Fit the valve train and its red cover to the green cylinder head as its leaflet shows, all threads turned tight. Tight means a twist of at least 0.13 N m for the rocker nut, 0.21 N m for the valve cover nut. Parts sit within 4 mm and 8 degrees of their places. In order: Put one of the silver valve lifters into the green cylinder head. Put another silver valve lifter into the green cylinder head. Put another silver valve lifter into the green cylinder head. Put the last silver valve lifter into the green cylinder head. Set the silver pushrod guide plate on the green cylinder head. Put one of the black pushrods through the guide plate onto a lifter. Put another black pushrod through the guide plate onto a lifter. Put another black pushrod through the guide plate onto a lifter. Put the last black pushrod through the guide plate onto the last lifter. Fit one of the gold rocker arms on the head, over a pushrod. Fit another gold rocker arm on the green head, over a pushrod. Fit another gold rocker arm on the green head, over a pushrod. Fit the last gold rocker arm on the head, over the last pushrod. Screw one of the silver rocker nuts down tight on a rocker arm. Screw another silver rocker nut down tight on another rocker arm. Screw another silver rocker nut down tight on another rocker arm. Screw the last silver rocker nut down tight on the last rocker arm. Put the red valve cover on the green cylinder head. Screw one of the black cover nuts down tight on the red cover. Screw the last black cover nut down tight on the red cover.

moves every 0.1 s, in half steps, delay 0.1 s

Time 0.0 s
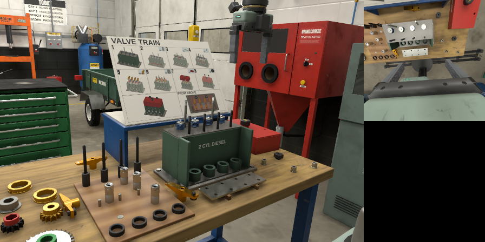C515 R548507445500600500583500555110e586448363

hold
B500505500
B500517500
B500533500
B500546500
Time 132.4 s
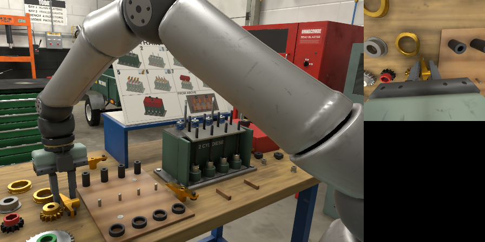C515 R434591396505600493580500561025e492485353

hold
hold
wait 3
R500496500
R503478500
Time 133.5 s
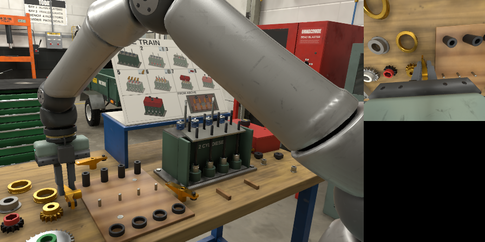C515 R437584396505600493584500554013e496480352

R572458502502564501500
R574468501500566500500
R574480501500566500500
R574496501500566500500e531470476
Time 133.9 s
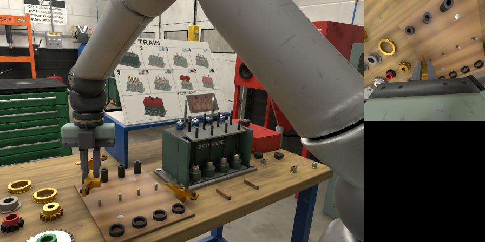C515 R452575397500600493600500508013e506468346

R576510503498566499500
R574526501498566499500
R573538503499564502500
R567542501499558502500
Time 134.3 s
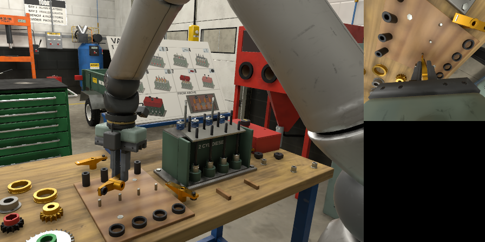C515 R469577397497600494590500457013e512463343

R559542502497550500500
R536540502497532500500
R514534501500514500500
R504518498
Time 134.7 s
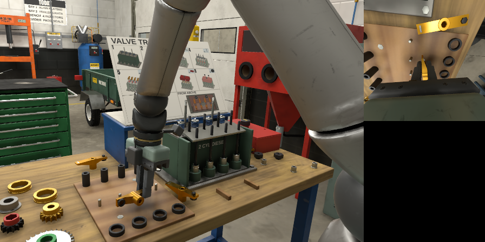C515 R481586398493600494569500428013e513463345

hold
R500500500
hold
hold
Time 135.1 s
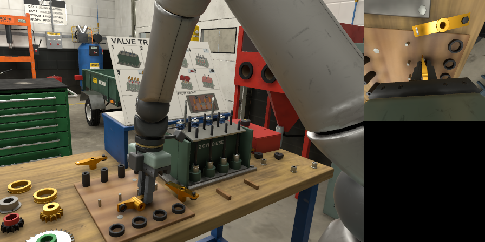C515 R482589397494600494568500426013e512464345

hold
R500500500500500500510
R500500500500500500508
hold
hold
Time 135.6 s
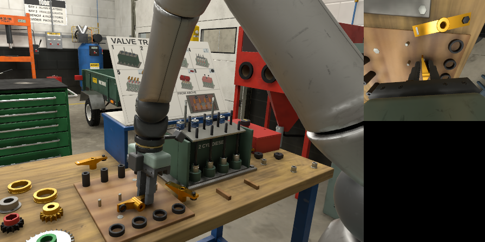C515 R482589397494600494568500427020e512464345

R499486502
R500464503
R500458503495488496510
R497466500487468490500
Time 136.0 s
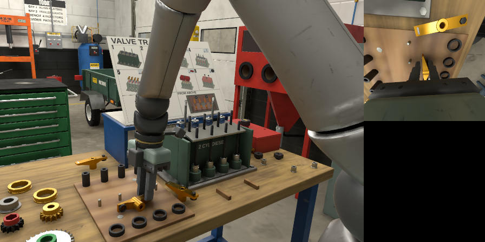C515 R482585398494600494568500427021e514462344

R493478500481452485514
R492482497477444485500
R491486498473440487514
R491488498467440490500
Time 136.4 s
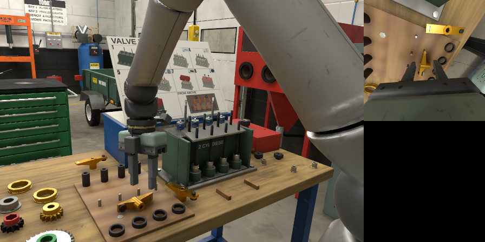C515 R481579398507598482587485454045e511465347

R491492498465442493513
R490494497464442495500
R488498499460444497514e468550541
R488502499458446498500
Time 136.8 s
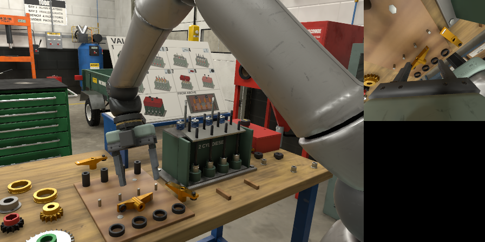C515 R478577397526590464596474503072e506473357

R490504500456448502514
R490506500452452504500
R490508500452458506510
R491508498457464507500
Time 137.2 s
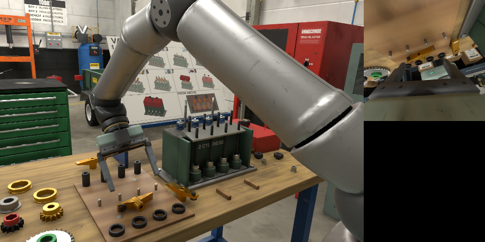C515 R476577397543575449586484548100e500486367

R494504498471476505500
R497502500486490502500
hold
hold
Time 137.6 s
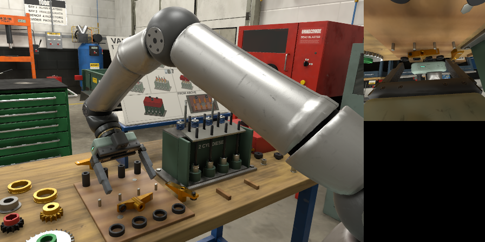C515 R475578397550564442575500566110e498495374

hold
R503514492500498500500
R505528486
R507532485
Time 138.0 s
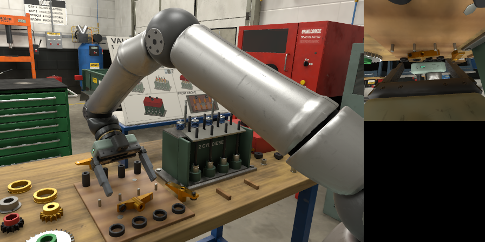C515 R475581396551564442575500566110e497495373

R509532489
R509530489
R507528490502498501500
R505516494
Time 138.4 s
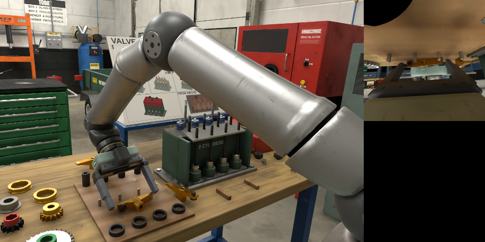C515 R477587393551564442575500566110e496496373

R503504500501500498460
R502500501500500500460
R502502501500500500460
R500502500500500500490
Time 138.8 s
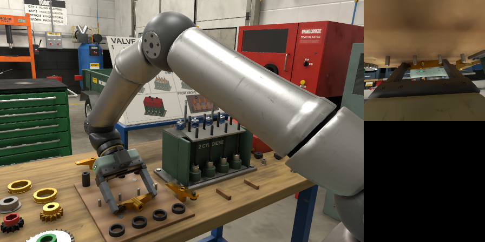C515 R477589393551564443574500567096e496496373

R500502500500500500490
R500502500500500500490
R500498500
R502478501
R507454500500500503500
R524440501497494520500
R543434503494486538500
